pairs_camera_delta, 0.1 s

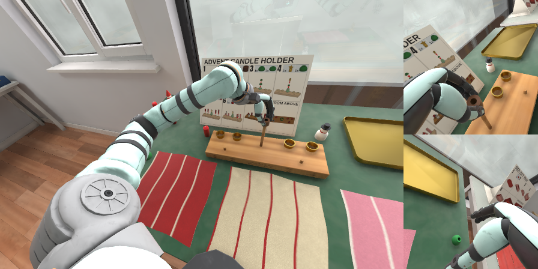R 675 153 190, 16 68 72, 82 -50 28, 81, tips 13 -10 103, 18 89 104, 3 90 105. L 208 -45 481, 39 82 42, -75 55 -37, 17, tips 13 -24 105, 17 -53 105, 3 -54 105. Base. Head 42 36. Camera 510, -16 -68 -72

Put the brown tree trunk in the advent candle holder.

R: position x=+0 y=+0 z=+0 thumb thumb_x=+0 thumb_y=+0 thumb_z=+0 index index_x=+0 index_y=+0 index_z=+0 | L: position x=+0 y=+2 z=+2 grip=-15 thumb thumb_x=+2 thumb_y=-13 thumb_z=-4 index index_x=+0 index_y=+8 index_z=-3 middle middle_x=+0 middle_y=+5 middle_z=-2 | base forward=+0 left=+0 turn_left=+0.0
